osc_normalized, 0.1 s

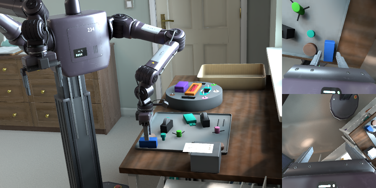R 399 -316 399, 0 0 -100, 0 100 0, 110. L 411 107 64, 0 0 -100, 70 -72 0, 49. Base. Camera 1628 -737 778, -78 53 -33, 58 81 -9

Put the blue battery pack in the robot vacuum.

[0.000, 0.000, 0.000, 0.000, 0.000, 0.000, -1.00, 0.003, -0.001, -0.033, 0.000, 0.000, 0.000, 0.12, 0.000, 0.000, 0.000]
